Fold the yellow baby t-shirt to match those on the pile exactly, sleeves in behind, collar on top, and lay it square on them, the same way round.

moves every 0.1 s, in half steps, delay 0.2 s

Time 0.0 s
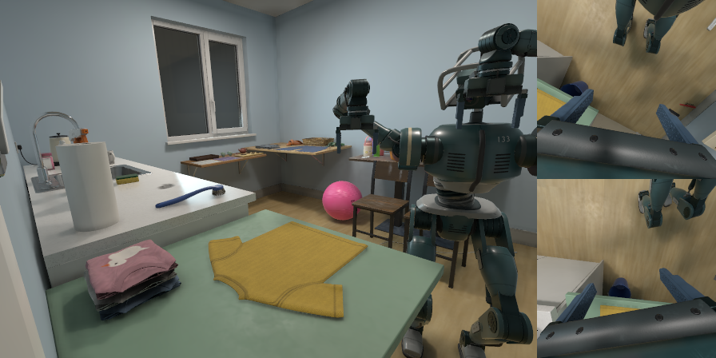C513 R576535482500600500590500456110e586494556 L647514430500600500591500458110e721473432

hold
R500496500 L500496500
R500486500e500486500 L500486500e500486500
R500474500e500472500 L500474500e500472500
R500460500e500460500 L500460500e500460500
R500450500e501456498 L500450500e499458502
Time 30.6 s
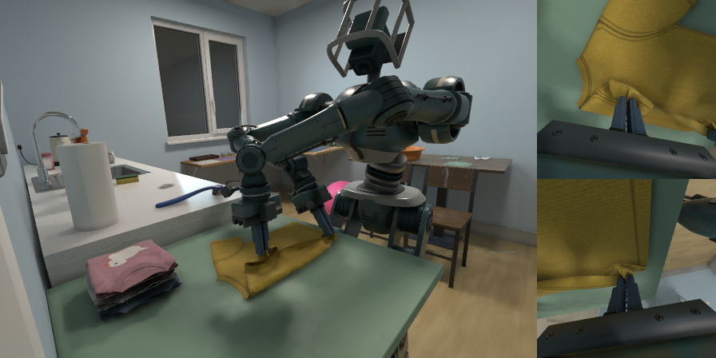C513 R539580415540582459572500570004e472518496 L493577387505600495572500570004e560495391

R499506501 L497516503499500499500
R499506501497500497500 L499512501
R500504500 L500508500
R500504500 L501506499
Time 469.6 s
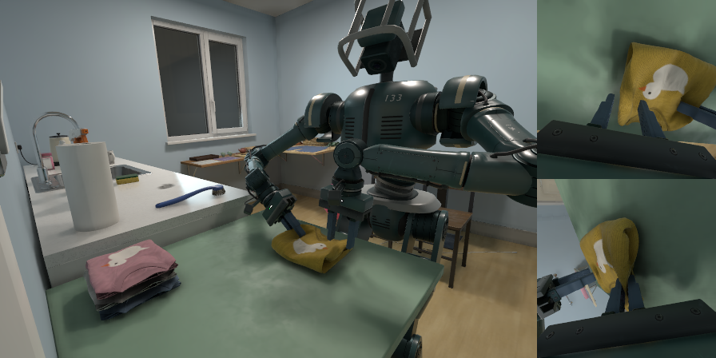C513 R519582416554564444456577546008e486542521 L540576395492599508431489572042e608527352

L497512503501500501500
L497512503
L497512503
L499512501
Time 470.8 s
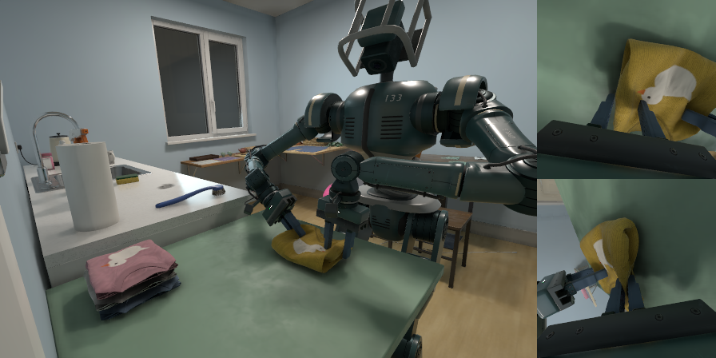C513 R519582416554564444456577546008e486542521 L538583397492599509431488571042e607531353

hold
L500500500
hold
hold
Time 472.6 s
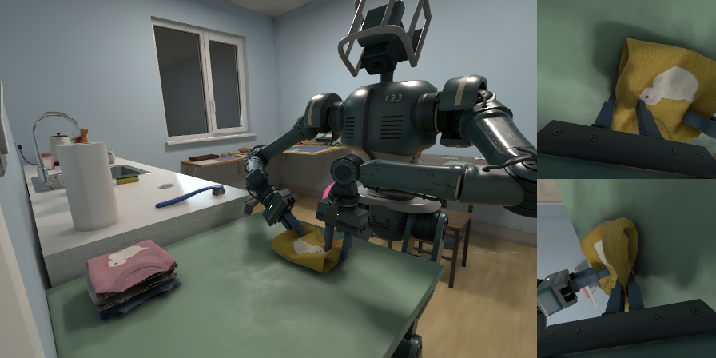C513 R519582416554564444456577546008e486542521 L538585397491599509431487571035e607532354

L499506501499500499496
hold
L499506501500500500496
hold
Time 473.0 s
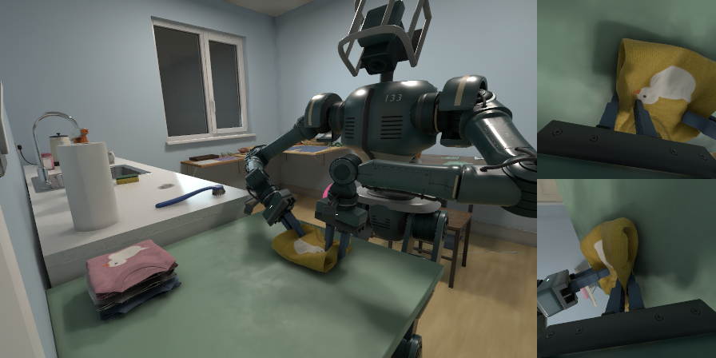C513 R519582416554564444456577546008e486542521 L537585398491599509431487571027e606532354

L499506501500500497495
L499504501
L499506501499500499495
L499506501
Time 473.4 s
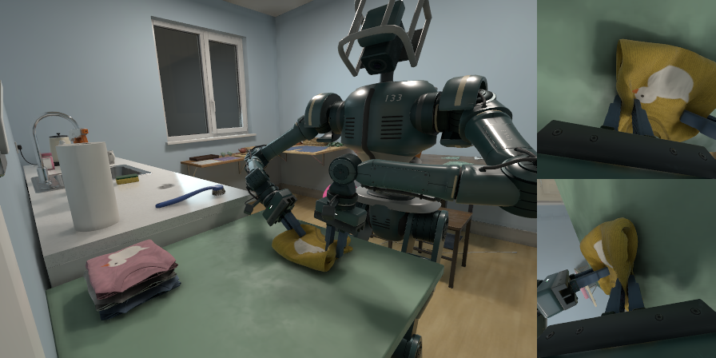C513 R519582416554564444456577546008e486542521 L537585398491599509431487571019e606532354

L499506501499498499496
L499506501
L499506501501500499494
L499506501500500500494
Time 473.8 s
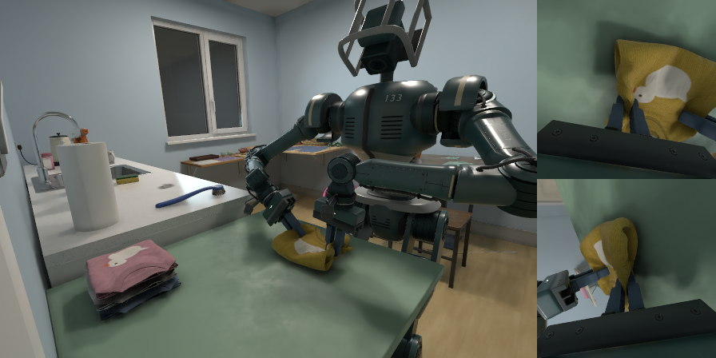C513 R519582416554564444456577546008e486542521 L536584399491599509431488571012e605532354

hold
L500506500
hold
L500504500501500499490
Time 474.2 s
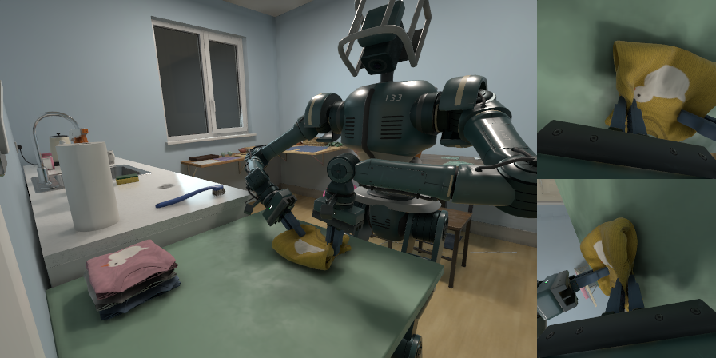C513 R519582416554564444456577546008e486542521 L536584399491599509431487571006e605532354

hold
hold
L500506500
hold
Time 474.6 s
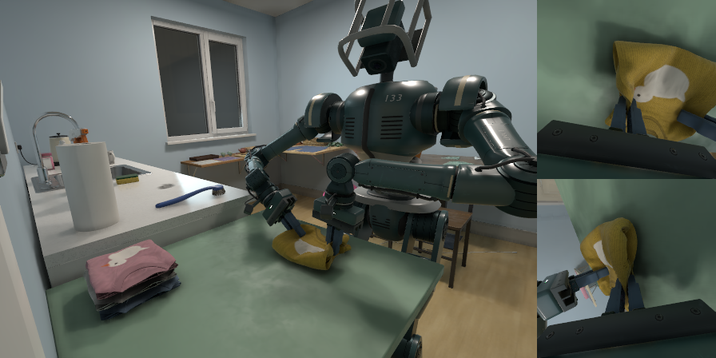C513 R519582416554564444456577546008e486542521 L536584399491599509431487571005e605532354

hold
L500504500
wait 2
L500502500
R500498500 L500498500503502503500
L500494500506502508500
R500496500 L501494499510500512500
R500494500 L501492499514500514500
R500494500499500499500 L501490499516500515500
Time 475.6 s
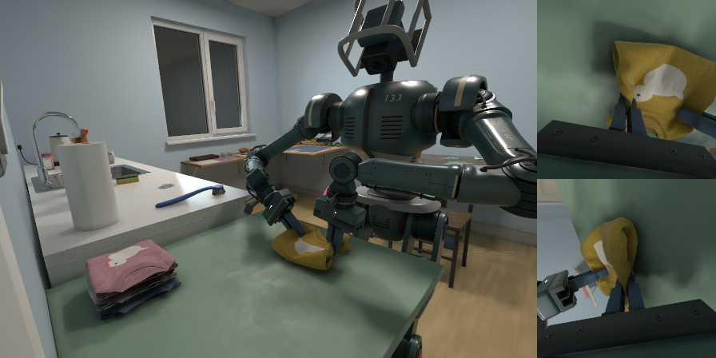C513 R519581416554564444456577546008e485542521 L536583399488599512432483571005e606532354

R499494501 L501490499516500515500
R499494501 L500490500516502515500
R500494500 L500490500516500515500
R500494500499500499500 L501488499516500518500
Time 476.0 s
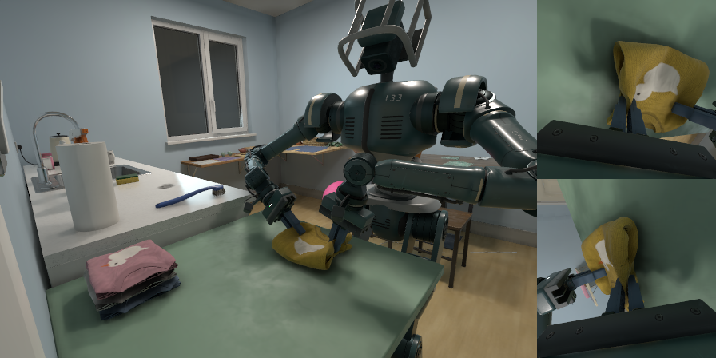C513 R519580416554563444456578545008e485541522 L536581399478595523434468568005e614533352

R500494500 L501490499516500518500
R500494500 L500490497517500517500
R500494500 L501490499516500515500
R499494501499500499500 L501490499516500515500
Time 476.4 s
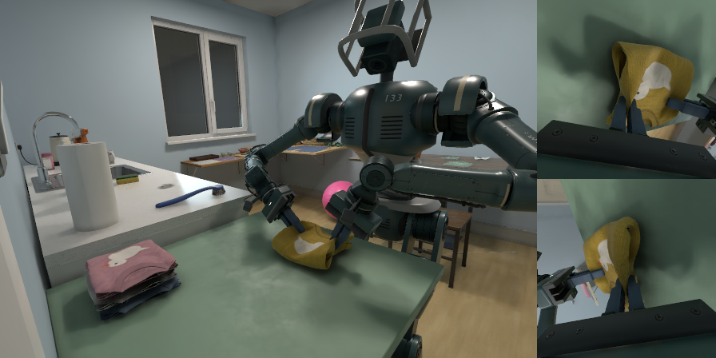C513 R519579416554562444457578545008e485541522 L536579399467588534439453564005e623535352

L501492499514500514500
R500496500 L501494499513500512500
R500496500 L500494500510500510500
L500496500506500506500
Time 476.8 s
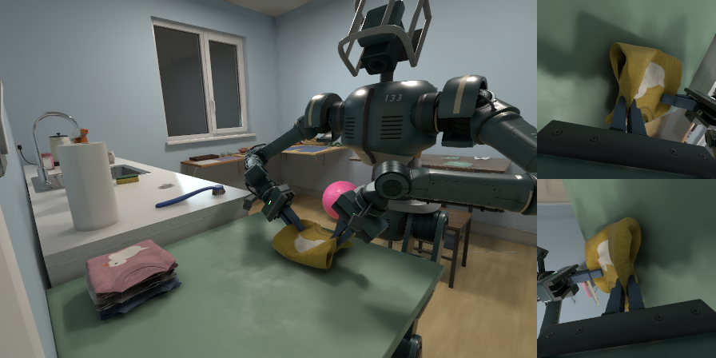C513 R519578416555562443457579545008e485541522 L537577398458580543444440558005e631536352

hold
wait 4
R500498500 L500496500
R500494500 L500494500
R500490500 L500490500
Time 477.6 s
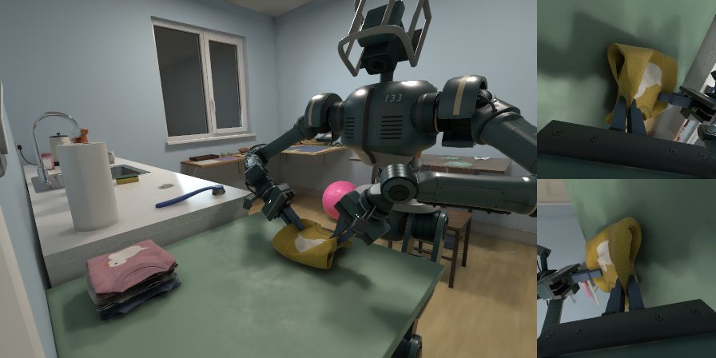C513 R519577416555562443457579545008e485540522 L537577398456577545447436556005e633536352

R500484500 L500484500499500499500
R500480500 L500478500497500497500
R500476500 L499474499496502496500
R500474500 L499474499497500494500
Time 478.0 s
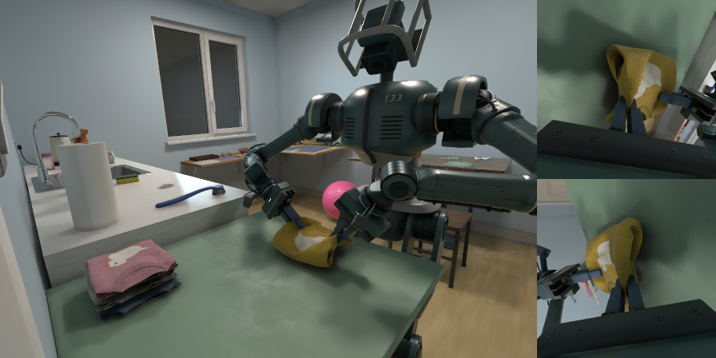C513 R519575416555562443457579545008e485540522 L537575398456578545446437556005e633535352

R501472499 L499474499498500496500
R501474499 L499474499497502497500
R501474499 L498474496497504497500
R500474497499502499500 L498474496496504496500
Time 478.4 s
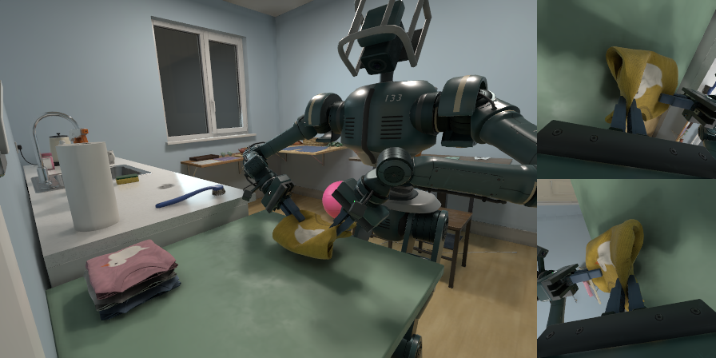C513 R519570416555562443457579545008e484538522 L536569398459580543444440557005e630533351

R498474496499504499500 L498476496496504496500
R500474494500506500500 L497476494496506496500
R500474494500506500500 L496474490497506497500
R500474492500506500500 L495474487497506497500
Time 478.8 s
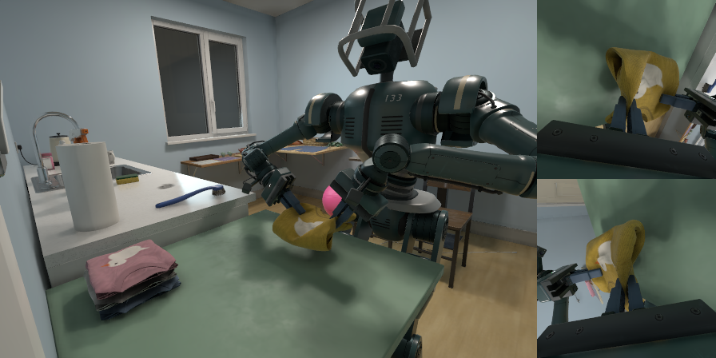C513 R519565415554561442458579545008e483537522 L536564397462582542444443561005e627530349

R497476492500506500500 L495476487497506497500
R498476490 L495476487496506496500
R500476492500504500500 L494478486494504497500
R500478492500506500500 L495480487496504499500
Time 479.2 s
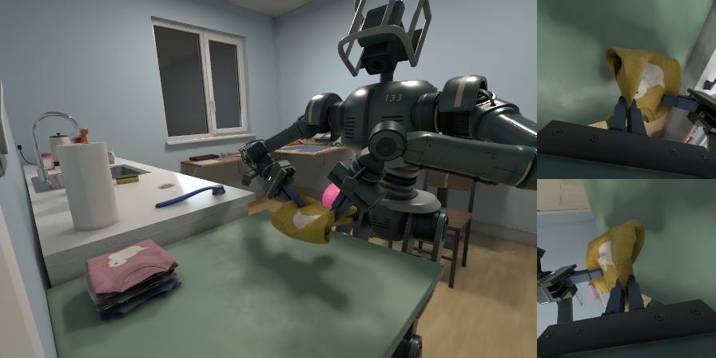C513 R519559414551562440460579547008e482535521 L535559395466584542446446564005e624527349

R500482492 L497484489497504497500
R498488493 L497490492
R498494496499502499500 L497494494499502499500
hold
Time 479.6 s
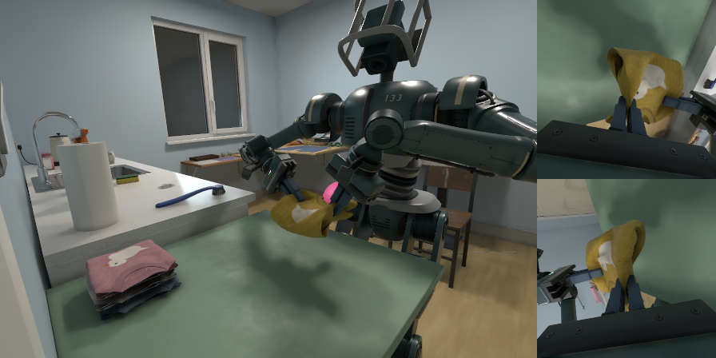C513 R519555412549562439461579548008e481534519 L534555392469586540447449567005e621525348

hold
hold
hold
hold
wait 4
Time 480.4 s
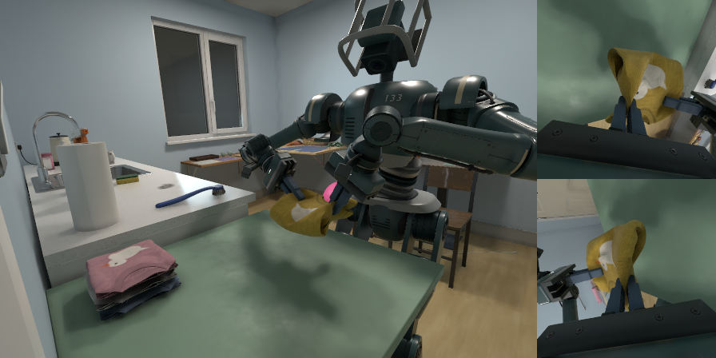C513 R518554411549561438462579548008e481534518 L534554392469586540447450568005e620524348

hold
R500498500 L500498497
R500496497500502500500 L498498496499502499500
R501494493500506500500 L498494490497506500500
R504492490500508500500 L498492487496508499500
R504490487500512500500 L497488480494512497500
R505488483500514500500 L494488478493514496500
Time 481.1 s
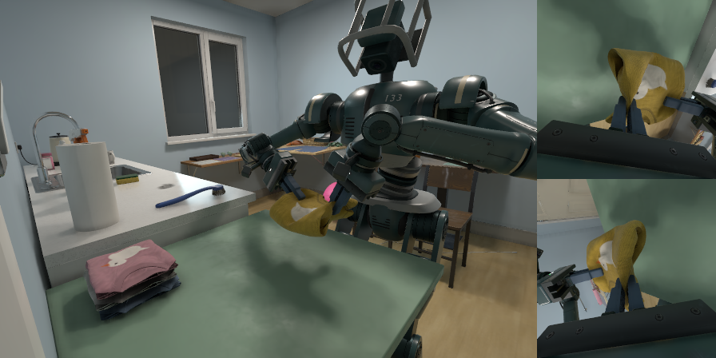C513 R519553410547561437463579549008e481534518 L533553390471587540448451570005e620524348

R505486480500516500500 L494486475493516496500
R507486479500516500500e495494482 L495486470490516496500
R506486476499518499500 L495486468490518496500
R508486474499518499500 L494488469490518496500
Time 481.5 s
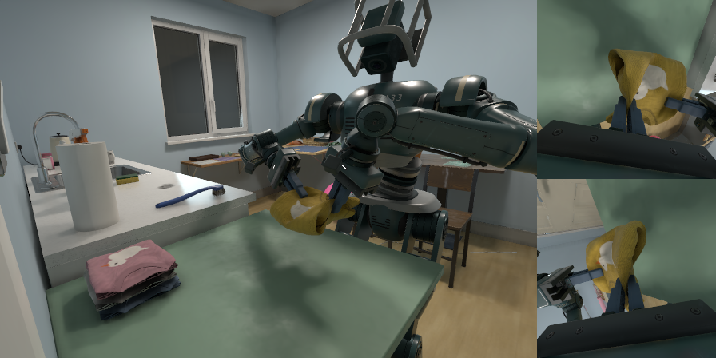C513 R520551406540561432468579553008e480534515 L532551385477590538454456577005e616521348

R506490476500518500500 L492490468491518495500
R506490476500518500500 L494488466490516496500
R506490473499518499500 L495490468490516496500
R506492473497518500500 L494492469490518496500
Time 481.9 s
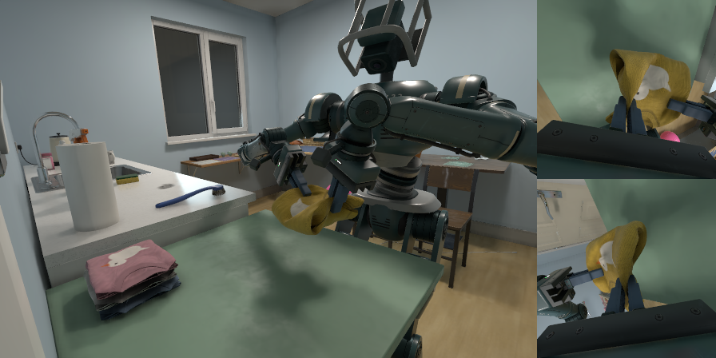C513 R521548401532561427475579556008e480534510 L531548379485593535463462585005e612517348

R506492473499518501500 L492492468489518497500
R506492473500518500500 L492492468490518499500
R508492472499518499500 L494494466490518499500
R506494470499518499500 L493494466490518499500
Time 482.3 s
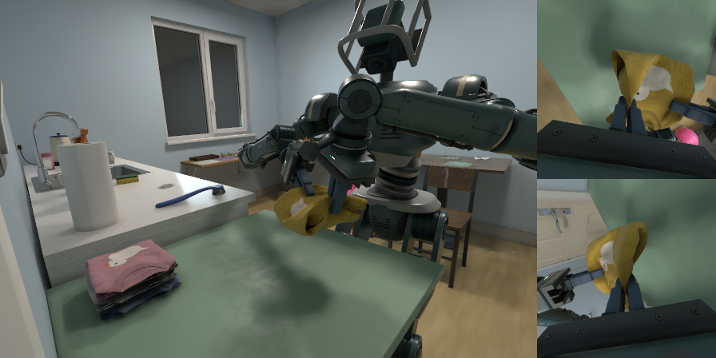C513 R523546396522560423483580558007e480536504 L530546372491595529473470592005e607514348

R506494470500518500500 L494494466490518499500
R506494470500518500500 L492494468490518499500
R508494469497518500500 L492494468490518499500
R508494469497518500500 L492494468490516499500
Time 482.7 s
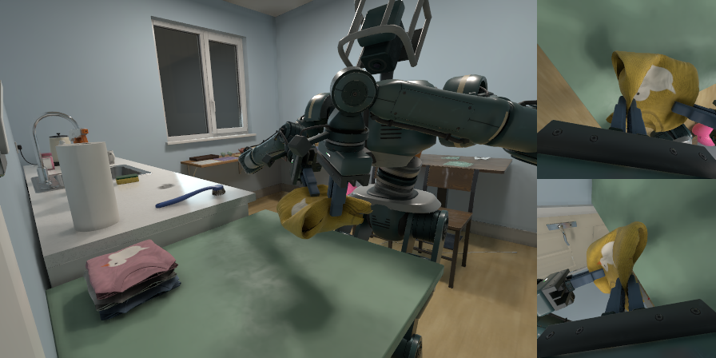C513 R524545389512560421490580559007e482538495 L528545365495597524485476596005e604511349

R508496472500518500500 L494496469490516499500
R506498473500516500500 L495498473490516499500
R505500477500512500500 L497498477492512500500
R505498483500510500500 L495498482494508500500
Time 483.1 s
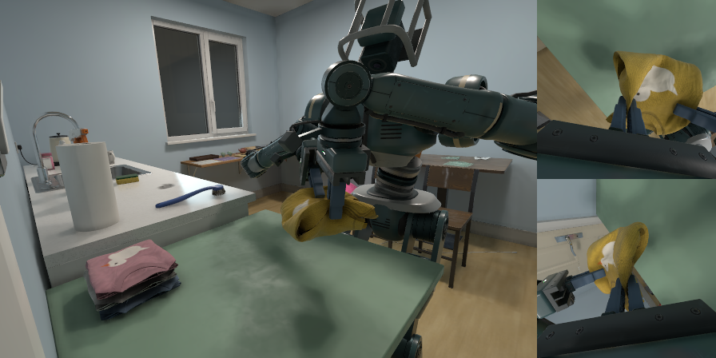C513 R526544383502559420498581559007e485540486 L527544359499598518497482598005e601508350

R503498489 L497500489497506500500
R501500493499504499500 L498500493497504500500
hold
hold
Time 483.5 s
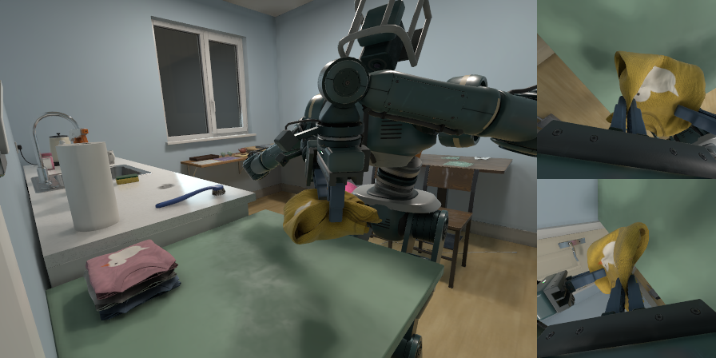C513 R527544379497559419501581559007e488541480 L526544355500599514503486599005e599507350

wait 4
L500500500500502500500
hold
hold
hold
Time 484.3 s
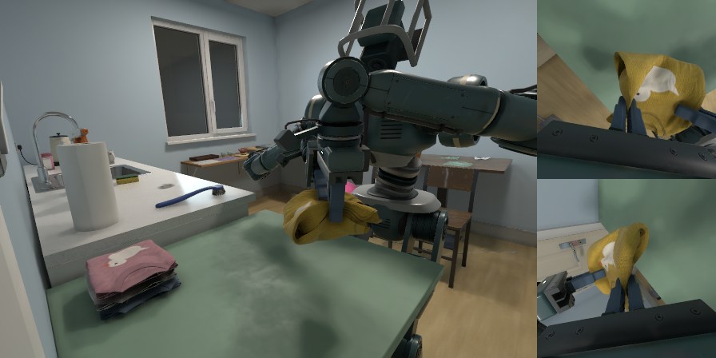C513 R527544379497559419502581559007e488541480 L526544355500599514504486599005e599506350

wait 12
B501499499
B505493495
R500500500 B511485488
B516476482
B520471478
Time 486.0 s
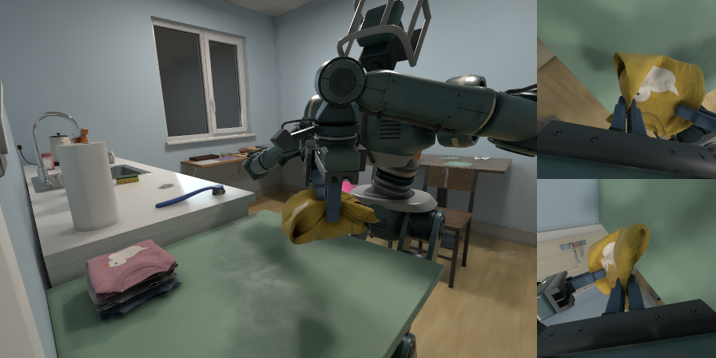C513 R524544380496559419502581559007e487541481 L524544356500599514504486599005e598506351

B521470478
B519472480
B515478484
L500500500500500500500 B509487490
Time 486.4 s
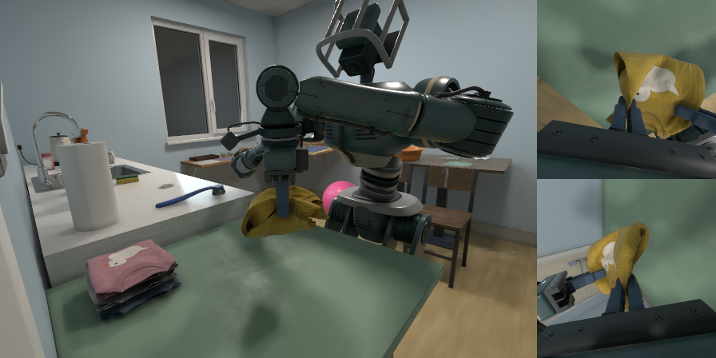C513 R504544388492559420506581559007e475541490 L502544364501599514511486598005e578506354

hold
B500500499
B500500499
B502498498
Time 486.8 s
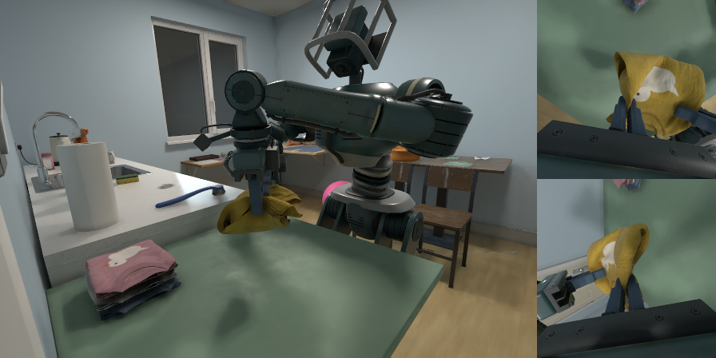C513 R496544392490559420508581558007e468541496 L493544368502599514513486598005e566506356

B503497498
L500500500 B503496498
B503495497
B504494496
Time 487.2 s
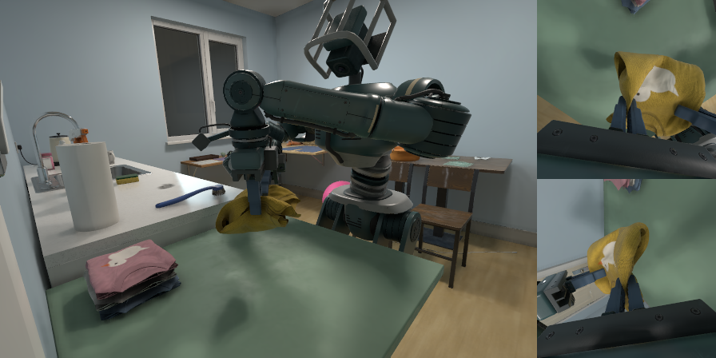C513 R495544392489559420508581558007e467541496 L492544368502599514513486598005e565506356

B504494495
B505494495
B505493495
B505493495
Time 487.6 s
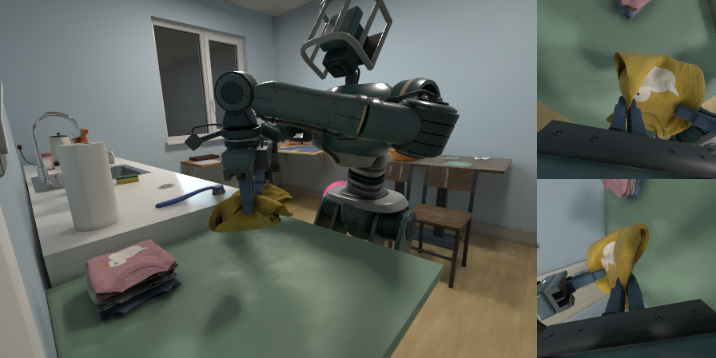C513 R492544394488559420509581558007e465541498 L488544370502599514514486598005e561506357

B505492494
B506492494
B506491493
B506491493
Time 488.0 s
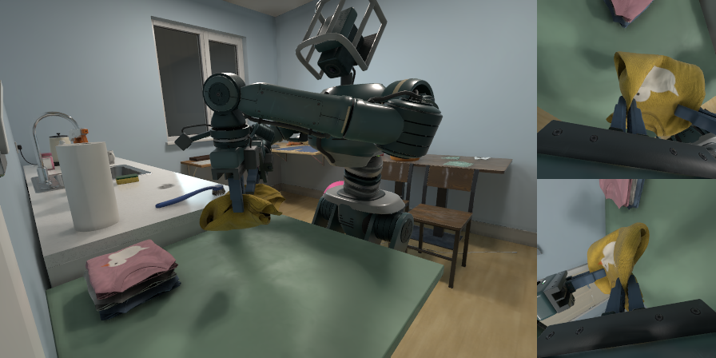C513 R487544397487559420509581558007e462541501 L483544373502599514516486598005e556506359

B506491493
B507491493
B507491493
B507491493
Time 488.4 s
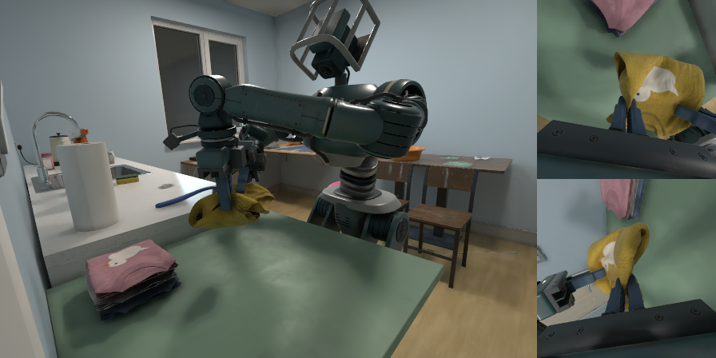C513 R481544400485559420511581558007e458541505 L476544376502599514518486597005e549506360

B506491493
B506491493
B506491494
B506492494
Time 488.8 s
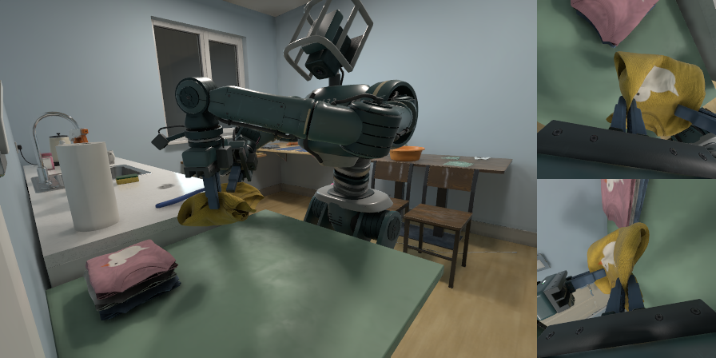C513 R475544403484559421512581558007e454541508 L470544379503599514520486597005e542506362

B506492494
B506492494
B505493495
B504494495
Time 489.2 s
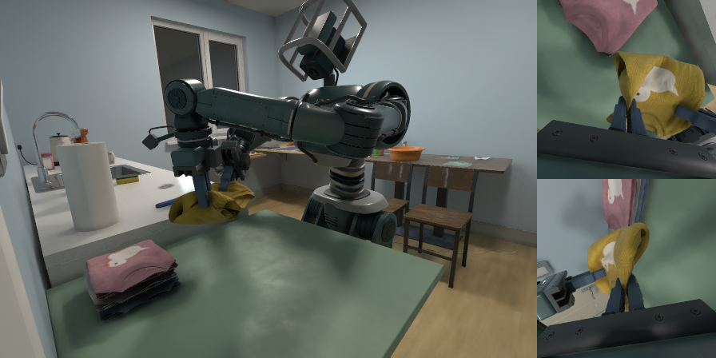C513 R469544406482559421513581557007e450541512 L464544382503599514522486597005e536506364

B504494495
B504495496
B504495497
B503496497
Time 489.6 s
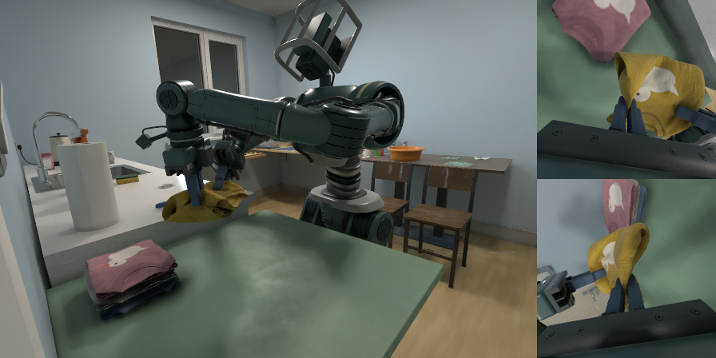C513 R465544409481559421514581557007e448541515 L460544385503599514523486596005e531506366

B502497498
B501498498
hold
B501499499
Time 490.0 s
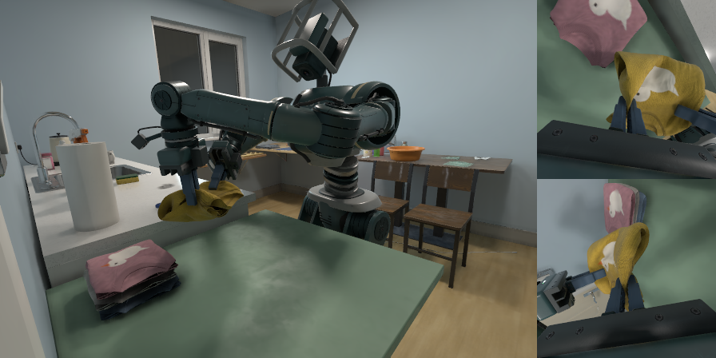C513 R463544410481559421514581557007e446541516 L457544386503599513524486596005e528506367

hold
hold
hold
hold
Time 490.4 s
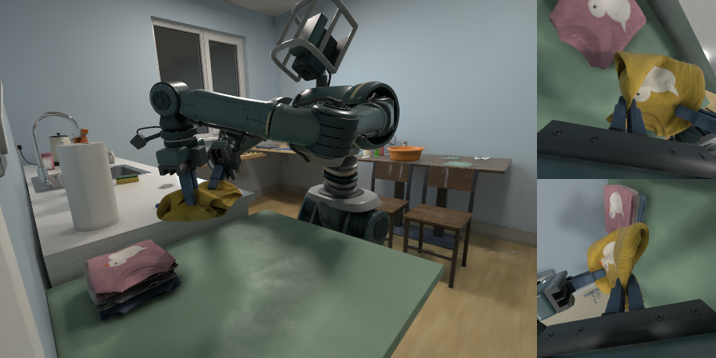C513 R462544410480559422514581557007e445541517 L456544387503599513524486596005e527506367

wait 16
R501500498 L501500498 B500500499
R502500497 L505500496 B500500497
R506500494500498500500 L507500493500498500500 B500500495
R508500491500496500500 L511500490500496500500 B500501493
R510500487500496500500 L513500489500496500500 B500501490
R513500487500496500500 L516500484500496500500 B500501488
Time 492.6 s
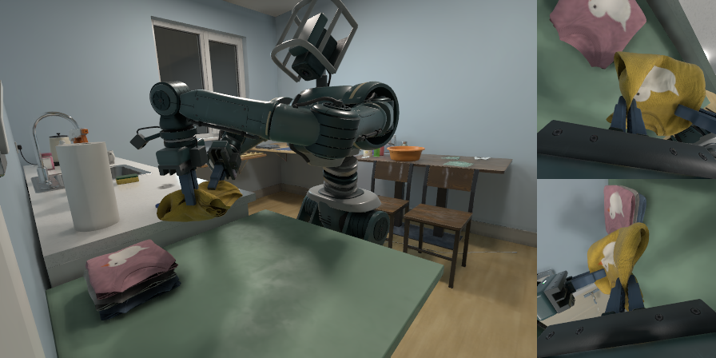C513 R462544410480559422514581557007e446541517 L456544387503599514524486596005e527506367

R514500485500494500500 L517500482500496500500 B500500486
R514500483500494500500 L520500481500494500500 B500501485
R515498481500494500500 L522500480500494500500 B499501483
R518498480500494500500 L523500478500494500500 B499501483
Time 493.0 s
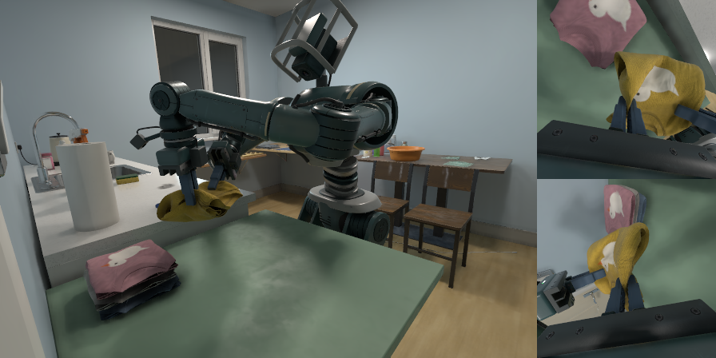C513 R462544410480559422514581557007e447541518 L456544386503599514524486596005e527507365

R517500480500492500500 L523498478500494500500 B500501483
R519500481499492497500 L523498478500494500500 B500501483
R516502481501494498500 L522500478500494500500 B500501482
R518500482500494500500 L523502480500494500500 B500501483
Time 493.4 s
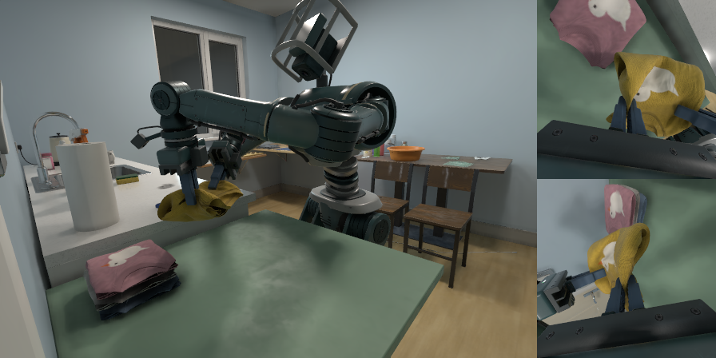C513 R462544410480559422514581557007e450541518 L457544387503599514524486596005e526507363

R515500483500494500500 L519500482498494499500 B500501485
R512500483500494500500 L516500483500494500500 B500501486
R512500488500496500500 L515500485500496500500 B500501488
R511498489500496500500 L514500487500496500500 B500501489
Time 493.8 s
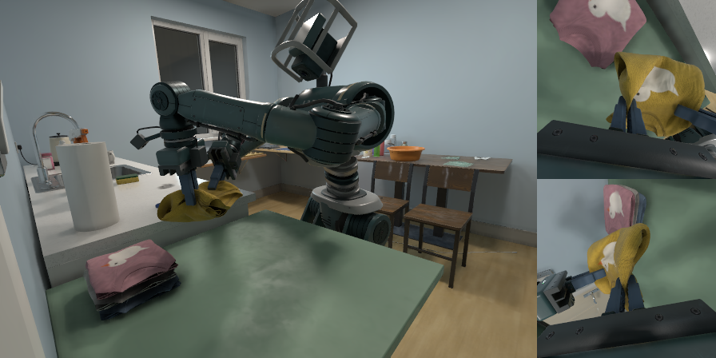C513 R462544410480559422514581557007e452540520 L456544387503599513524486596005e525508361

R508500490 L511500489 B499500492
R505500493500498500500 L507500494500498500500 B500500494
L503500497
hold
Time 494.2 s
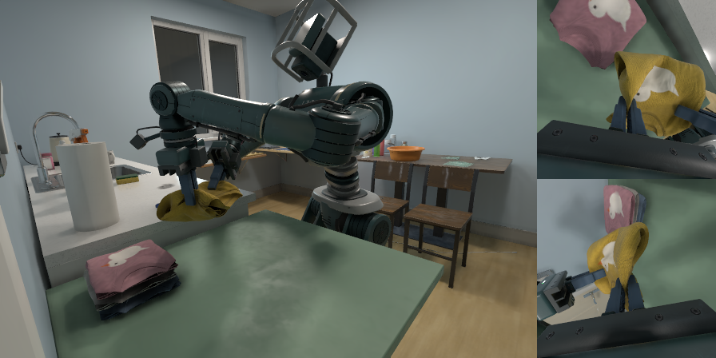C513 R462544410480559422514581557007e454540520 L456544387503599514524486596005e525508359

L501500498
hold
hold
hold
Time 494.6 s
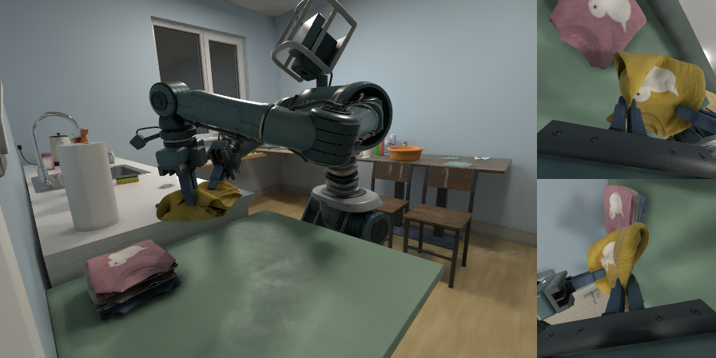C513 R462544410480559422514581557007e454540520 L456544387503599514524486596005e525508359

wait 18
R498500499 L498500499
R497500497500502500500 L494500498500502500500
R494500493500504500500 L491500494497504501500
R492500493500506500500 L486500492497506501500
R489500489498506499500 L480502490495508502500
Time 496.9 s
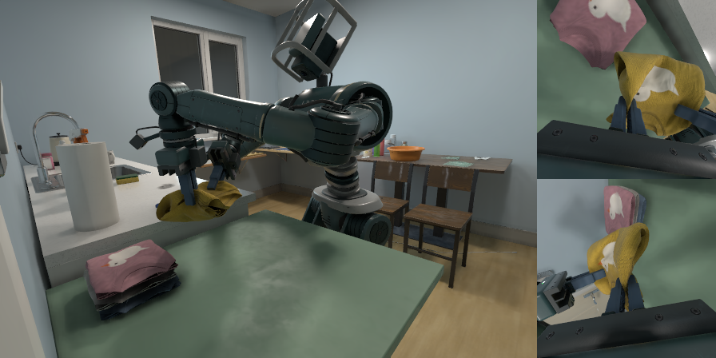C513 R462544410480559422514581557007e454540520 L456544386503599514524486596005e524508359

R484502487498508499500 L475502488495510502500
R481504484498512499500 L472502485495510502500
R480502479500512500500 L466504482495512502500
R478504479499512502500 L464504482494514504500
